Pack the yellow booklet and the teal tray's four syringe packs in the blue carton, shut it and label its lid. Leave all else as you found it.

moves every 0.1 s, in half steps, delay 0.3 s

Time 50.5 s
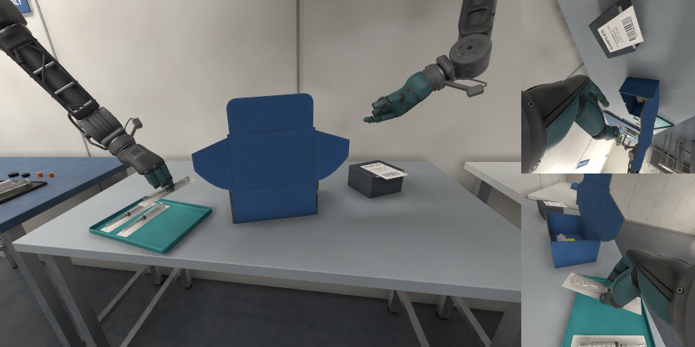C522 R436562402527595518573492432007t514529625i516559625m507544568r490540560e363441393 L572526405404517480504434425029t515484624i515423625m506457574r490460566e639422437

R593460521497528500500m500500497r500501498
R596466518499526498500
R599472516498526497500e539556558
R601480512496526498500m500501499r500502499e550564565
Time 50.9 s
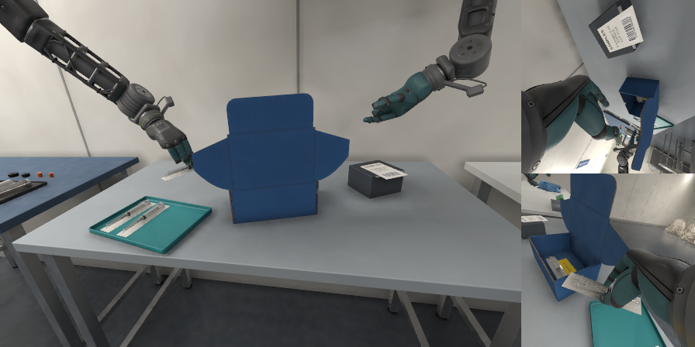C522 R454551407531595509555490417007t514529625i516559625m507544566r490541558e365446403 L572526405404517480504434425029t515484624i515423625m506457574r490460566e639422437

R603488508497526500500e564566570
R603498504497526500500e577566571
R601510498496528498500e588564566
R594528488496528498500
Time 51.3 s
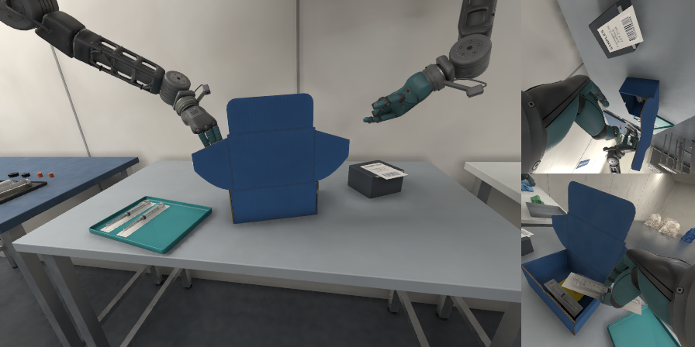C522 R476545410533594501537488408008t514529625i516559625m507544563r490543556e376459417 L572526405404517480504434425029t515484624i515423625m506457574r490460566e639422438

R582542481499526498500t503514496
R558546479500522500500
R532540480498516501500
R512524489
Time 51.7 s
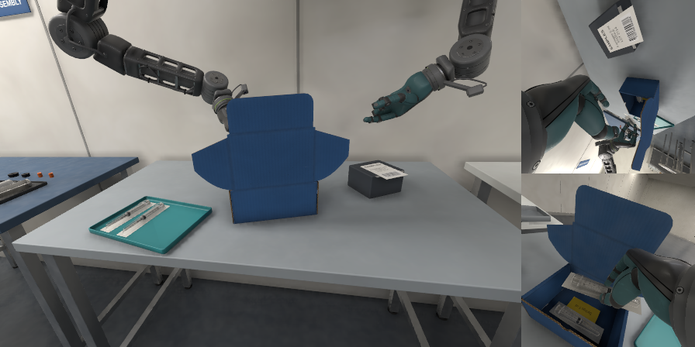C522 R497549408533594492517486403008t514529625i516559625m507545563r490544555e396472429 L572526405404517480504434425029t515484624i515423625m506457574r490460566e639422438

hold
hold
hold
R500522500
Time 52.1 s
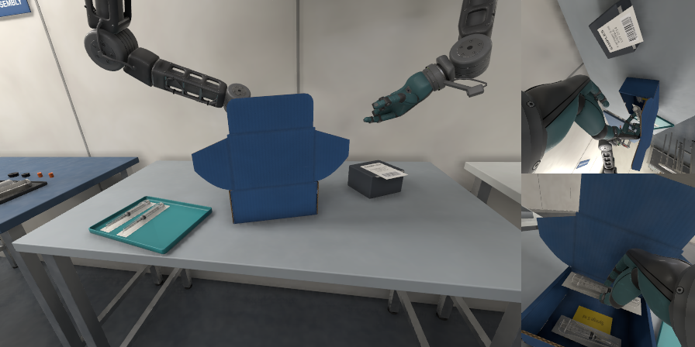C522 R503556405532594488508485401008t515529625i516559625m507545563r490544555e404476430 L572526405404517480504434425029t515484624i515423625m506457574r490460566e639422438

R497544500
R499560498
R500568500
R500572500
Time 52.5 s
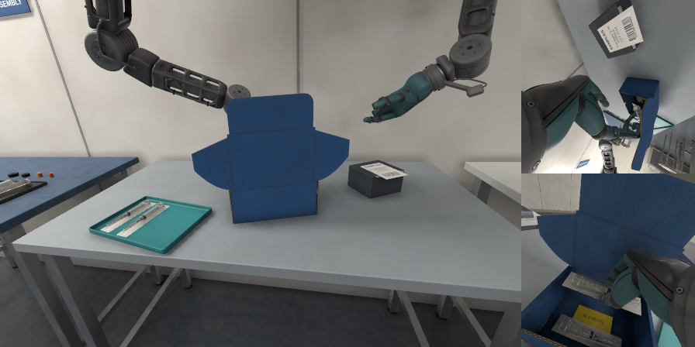C522 R503560405532594489508485401008t515529625i516559625m507545563r490544555e405477430 L572526405404517480504434425029t515484624i515423625m506457574r490460566e639422438

R500570500
R500556500e531518481
R500540500
R499528498
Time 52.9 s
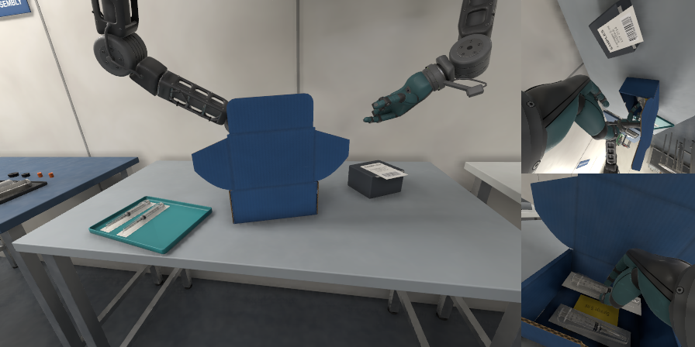C522 R503574405532594488508485401008t515529625i516559625m507545563r490544555e413481427 L572526405404517480504434425029t515484624i515423625m506457574r490460566e639422438

R500520500
hold
hold
R498500501
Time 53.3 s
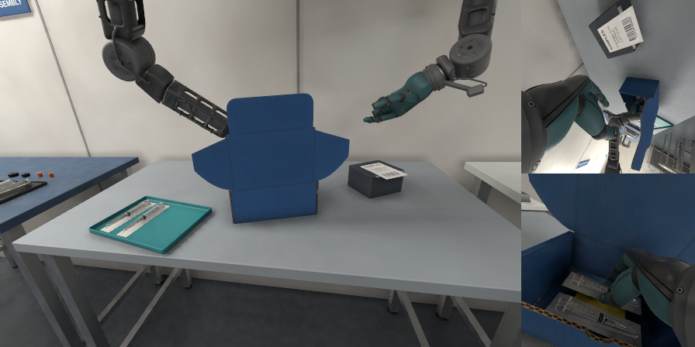C522 R503583405532594488508485401008t515529625i516559625m507545563r490544555e417483425 L572526405404517480504434425029t515484624i515423625m506457574r490460566e639422438

hold
Rt503510498i501492498
Rt501503499i500497499
R500496500t500499500i500501500
R501488502t500497500i500503500
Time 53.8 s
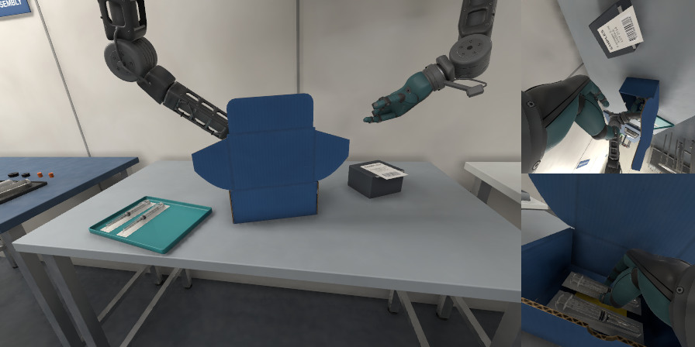C522 R503583405532594489508485401008t515529625i516559625m507545563r490544555e417484425 L572526405404517480504434425029t515484624i515423625m506457574r490460566e639422438

R500478503t500495500i500505500
R498460511t500487500i500516500m500499505r500498504
R497442517t499491500i499514500m500499504r500499505
R493420522500498500500t500495500m499499508r500499505
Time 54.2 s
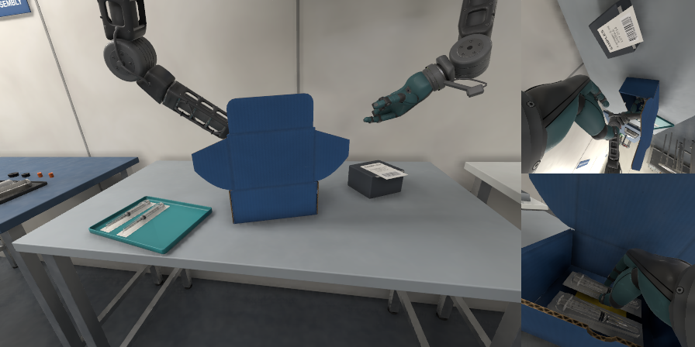C522 R503582405532594489508485401011t515527625i516561625m507545563r490544555e416483426 L572526405404517480504434425029t515484624i515423625m506457574r490460566e639422438

R488408518500494500500i500502500m499500506r500499506e438468512
R464416518502482499500m499500506
R437434515502470499500r500499504
R411458509503466500500m500500502r500499502
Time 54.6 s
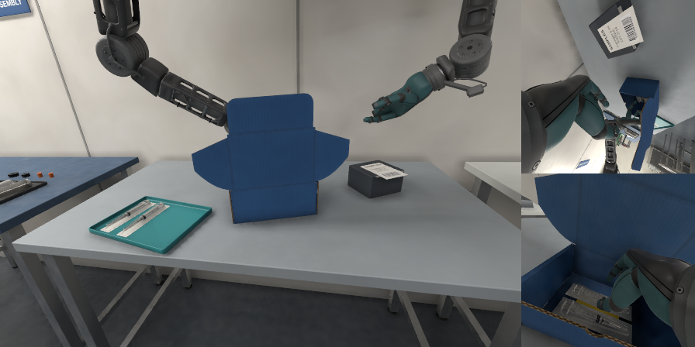C522 R502567409532594489510486402027t515518625i515576626m506544569r490542560e405477430 L572526405404517480504434425029t515484624i515423625m506457574r490460566e639422438

R401476501503468500500r500499502
R396490495503472500500
R394498491501474502500
R393506487500474500500
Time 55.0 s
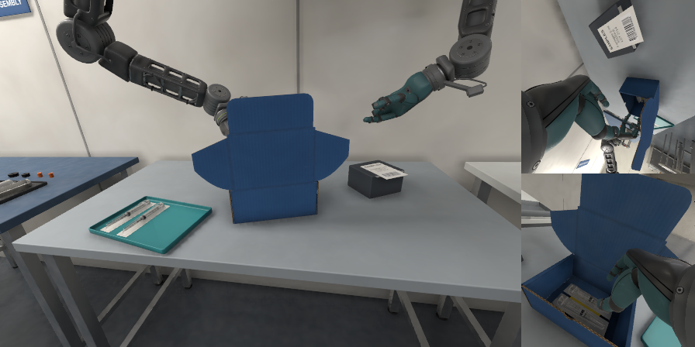C522 R487555412533594498530488405026t515518625i516575626m506544574r490541565e383465421 L572526405404517480504434425029t515484624i515423625m506457574r490460566e639422438

R395512486503474500500
R395516486503476500500
R396518485501476502500
R397522482501474502500
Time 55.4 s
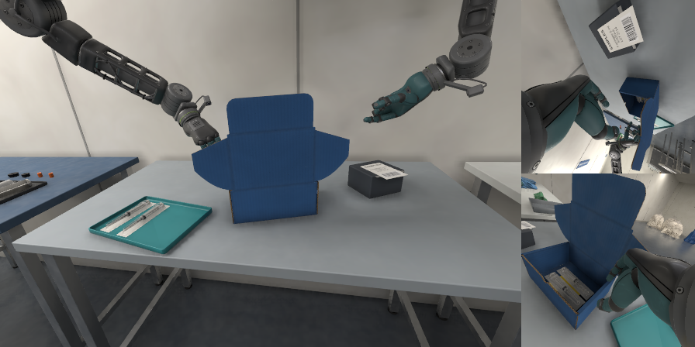C522 R464555410533594506548489413026t515518625i516575626m506544574r490540566e369452406 L572526405404517480504434425029t515484624i515423625m506457574r490460566e639422438

R399526481501474502500
R400532480502472503500
R403536480502470503500
R411540477502468503500
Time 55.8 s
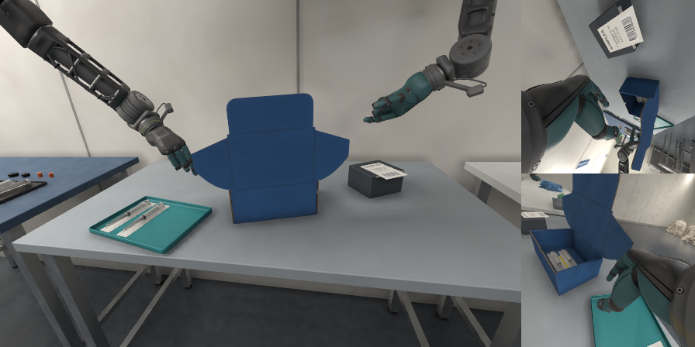C522 R441559407530595513564490424026t515518625i516575626m506544574r490540566e363442395 L572526405404517480504434425029t515484624i515423625m506457574r490460566e639422438

R419544479502466503500
R436548479502464503500
R455550481502464503500
R476550487502472503500
